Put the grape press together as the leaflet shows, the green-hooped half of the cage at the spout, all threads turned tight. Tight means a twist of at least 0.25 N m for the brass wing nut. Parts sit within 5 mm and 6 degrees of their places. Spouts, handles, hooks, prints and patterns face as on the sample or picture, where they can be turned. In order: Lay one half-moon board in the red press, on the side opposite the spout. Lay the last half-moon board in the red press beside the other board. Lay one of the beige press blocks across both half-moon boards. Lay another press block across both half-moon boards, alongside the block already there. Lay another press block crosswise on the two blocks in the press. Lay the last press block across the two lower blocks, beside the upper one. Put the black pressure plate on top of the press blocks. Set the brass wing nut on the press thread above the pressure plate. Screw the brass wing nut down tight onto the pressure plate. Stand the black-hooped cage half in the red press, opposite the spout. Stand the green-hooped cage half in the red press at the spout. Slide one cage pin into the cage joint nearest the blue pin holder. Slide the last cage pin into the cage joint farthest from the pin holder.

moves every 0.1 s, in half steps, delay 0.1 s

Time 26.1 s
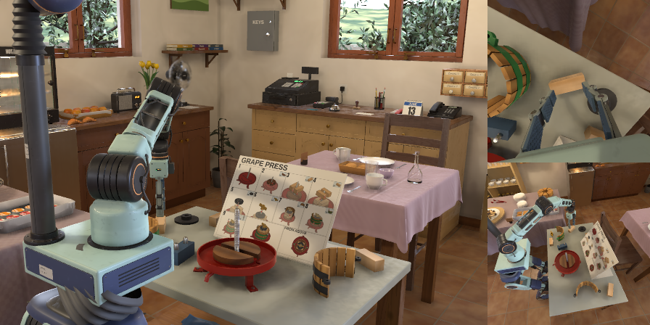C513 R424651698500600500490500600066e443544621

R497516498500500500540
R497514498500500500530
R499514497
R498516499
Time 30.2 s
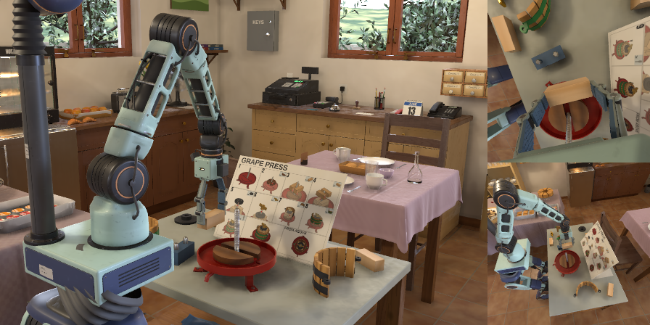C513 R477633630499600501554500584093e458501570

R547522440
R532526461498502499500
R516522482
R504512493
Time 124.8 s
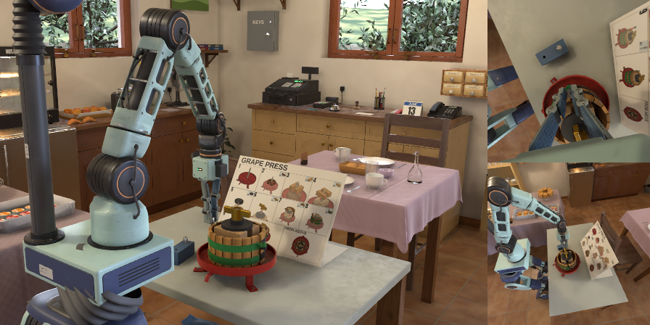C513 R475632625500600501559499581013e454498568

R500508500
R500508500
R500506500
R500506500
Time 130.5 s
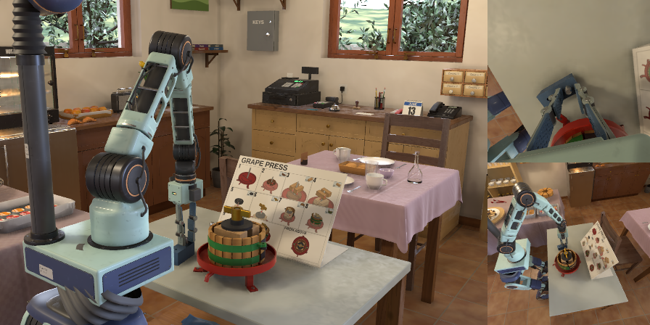C513 R454655640500600500563500578029e453511592

hold
hold
hold
R500494500
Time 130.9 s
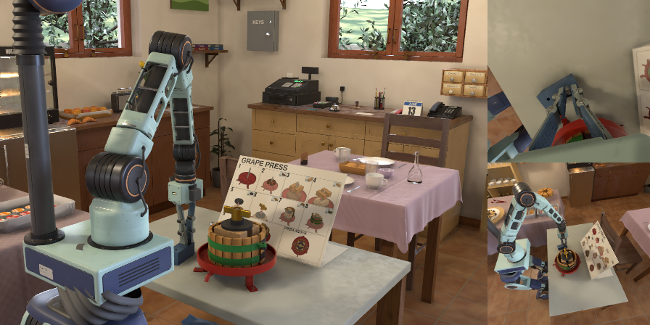C513 R454655640500600500563500578013e453511592

R500482500
R500462500
R501442498
R509426496
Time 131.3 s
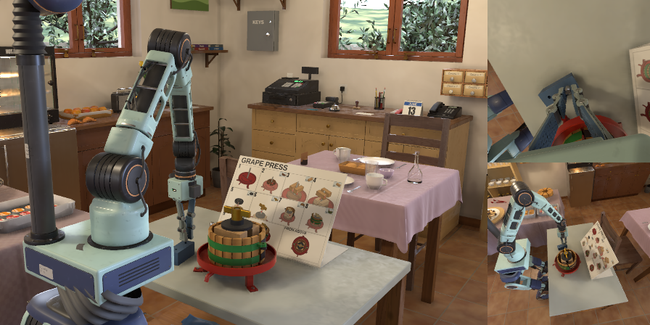C513 R454652640500600500563500578013e452509589

R524420491
R542422486
R563426482
R575434478
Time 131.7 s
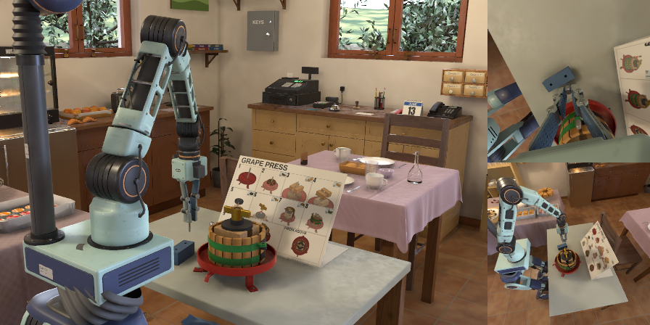C513 R459634638500600500563500578013e451501577

R583442476
R584450475500498500500
R587452470
R585458461498498499500
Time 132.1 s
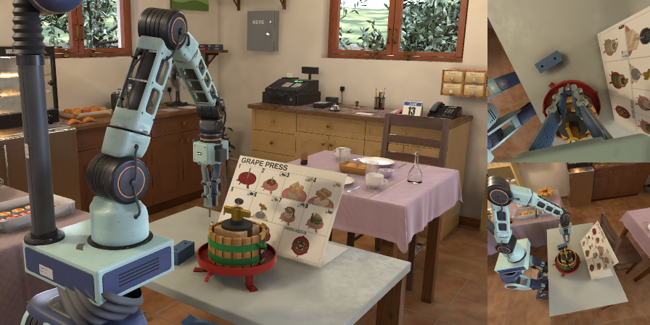C513 R476621633499600501562500578013e453498567

R585462454498498499500
R583470446498496499500
R580476439
R574486433
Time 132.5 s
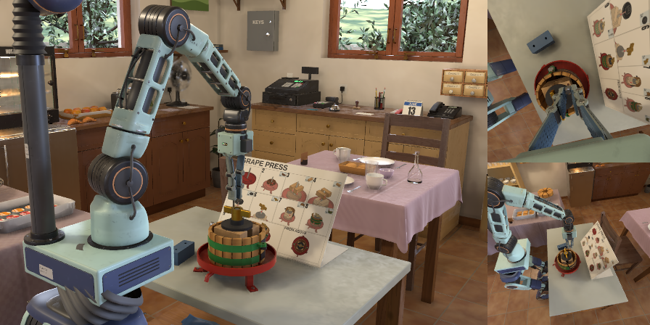C513 R493613625499600500561500579013e455496561

R565496425500498500500
R557510420
R545526420
R532542430
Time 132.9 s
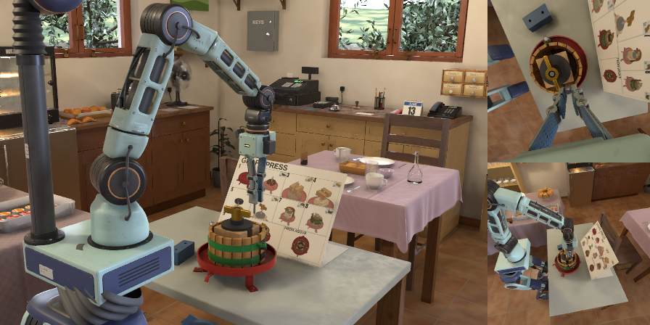C513 R508611610499600501560500580013e456496556

R517556450498498499500
R510554469
R504538486
R499522494
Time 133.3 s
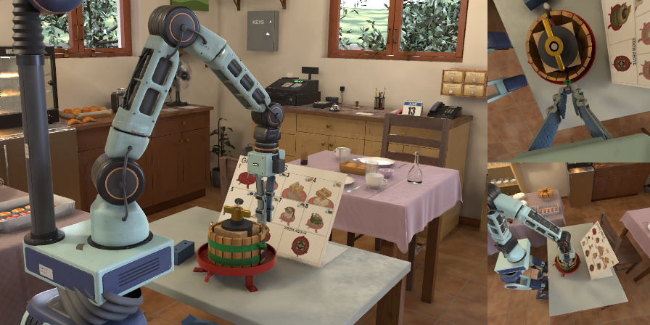C513 R514621597499600500559500581013e461497555

hold
R499502502
hold
hold
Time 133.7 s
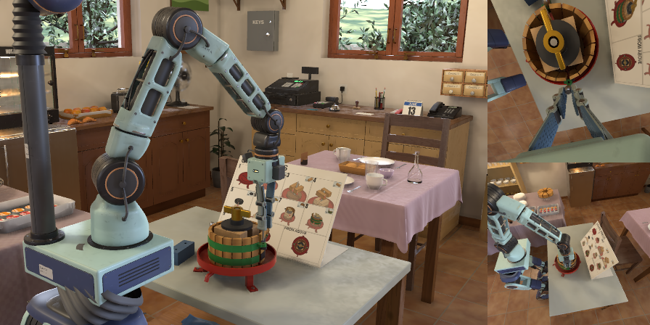C513 R515625596500600500559500581013e462498555

R502502501
R502506504
R502508504
R500508500
R500508500
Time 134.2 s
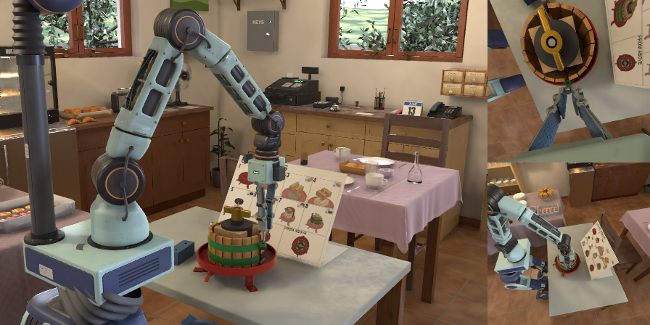C513 R515626596499600500559501581013e463498556

R500510500
R500510500
R500510500
R500510500
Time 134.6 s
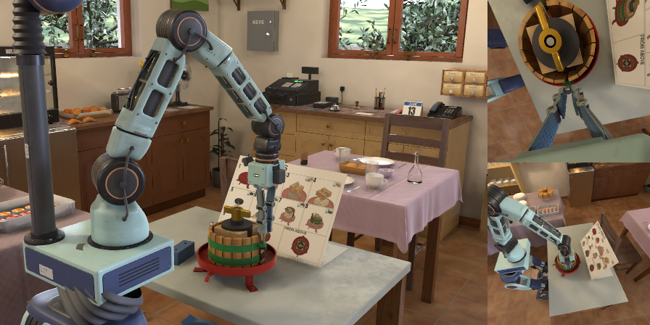C513 R515628596499600500559500581013e465499556

R500510500
R500510500
R500510500
R498510499
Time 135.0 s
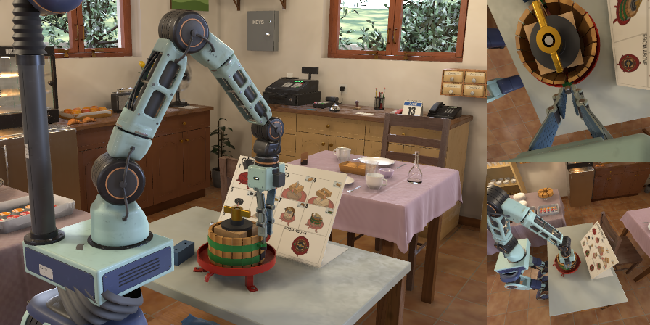C513 R515631596500600500559500581013e466500557

R500510500
R500510500
R500510500
R498510499
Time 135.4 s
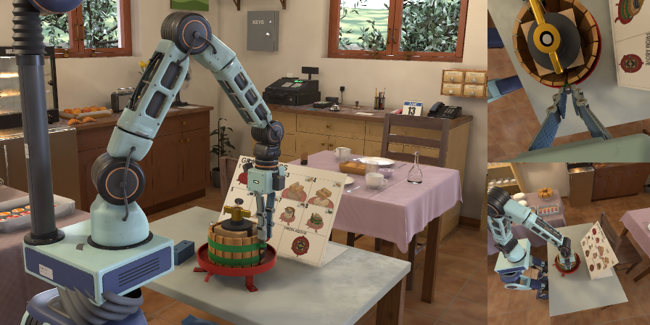C513 R515633596500600500559500581013e467500558

R500510500
R500510500
R500510500
R500508500
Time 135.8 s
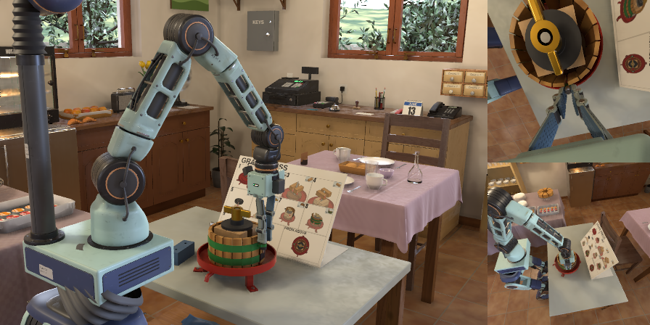C513 R515635596499600500559500581013e468501559

hold
hold
R500500500501500498540
R500500500501500498540
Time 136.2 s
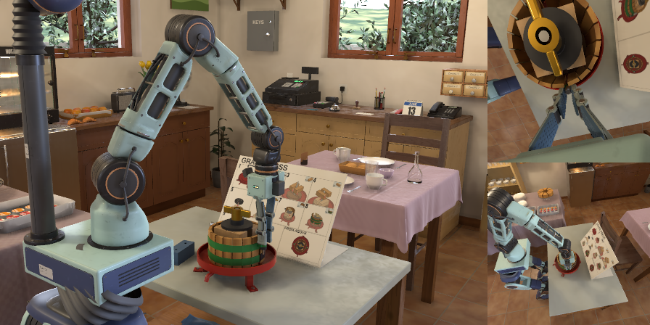C513 R515636596500600500559500581013e469501559

R500500500500500500540
R500500500500500500540
R500500500500500500534
hold
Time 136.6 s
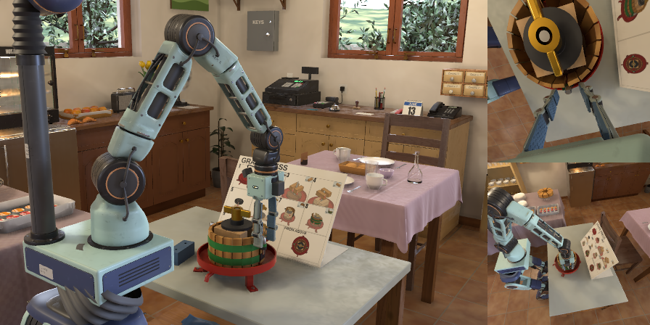C513 R515636596500600500559500581057e469501559

hold
hold
R500498500
R500490500
R500478500
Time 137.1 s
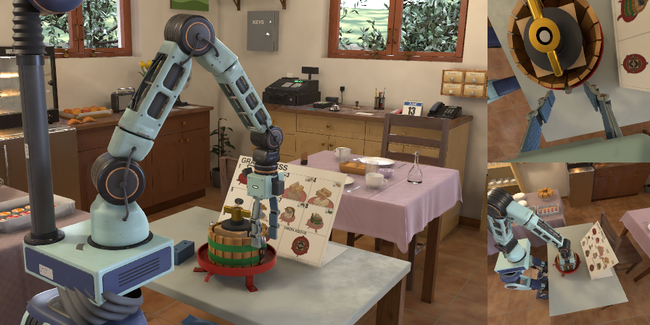C513 R515636596500600500559500581070e469501559

R503456499
R504436498
R508420495
R512412491
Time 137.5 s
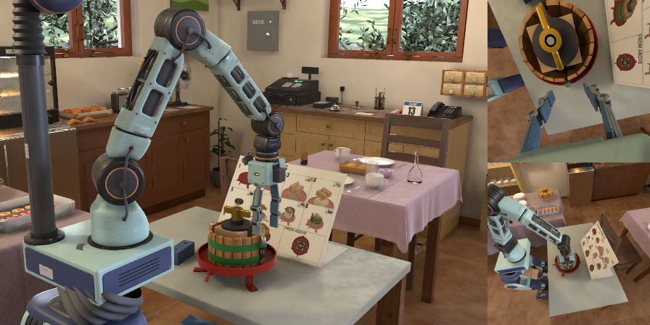C513 R515625596500600500559500581070e464498556

R522418483
R531434477
R535462474
R532486475
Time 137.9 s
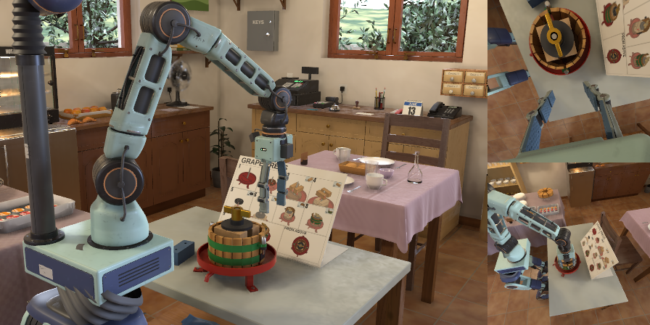C513 R521609592500600501559499581070e457495551

R522506483
R514514490
hold
R501504498
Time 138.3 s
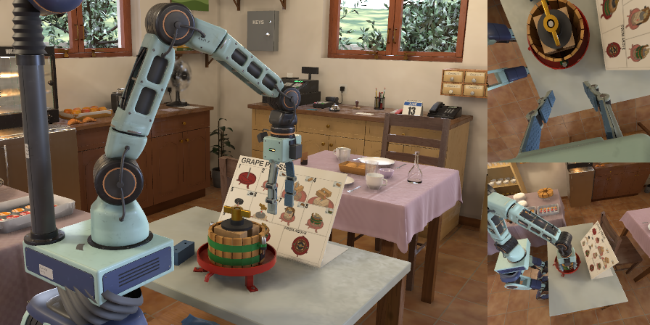C513 R525610589500600500559500581070e459496550

hold
hold
hold
hold
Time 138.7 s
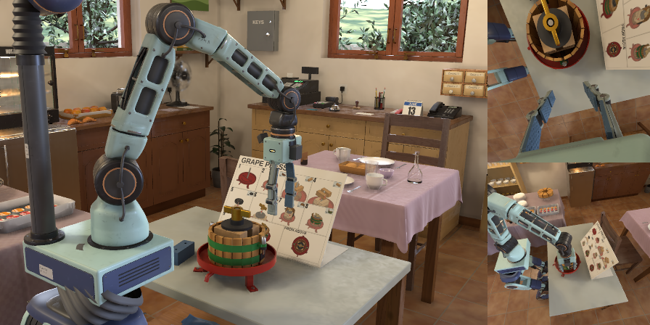C513 R525610589500600500559500581070e459496550

hold
hold
hold
hold
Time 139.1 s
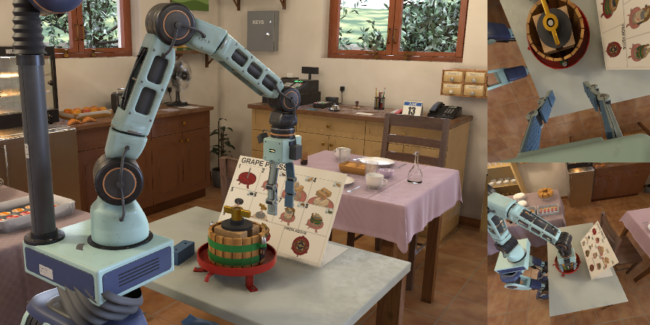C513 R525610589500600500559500581070e459496550

done
